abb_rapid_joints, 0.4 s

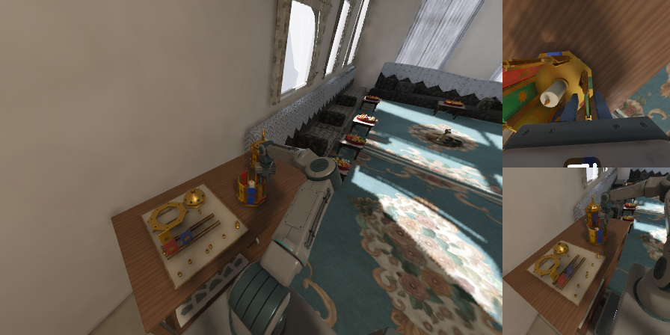R joints -96 -71 -111 81 -66 73 35, 462 -429 134, 0 0 -100, -71 -71 0, 30. Torso joints 532. Base. Camera -13 121 796, 58 -54 -61, -68 -74 1
MoveAbsJ [-95.9,-70.8,-111.2,81.5,-65.9,73.2,34.9], vmax, fine, tool0;
g_MoveTo 29.8;
Set_torso [531.9];
Set_base [0.0,0.0,0.0];

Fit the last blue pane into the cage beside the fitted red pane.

MoveAbsJ [-95.6,-68.1,-109.2,80.6,-63.5,76.1,34.0], vmax, fine, tool0;
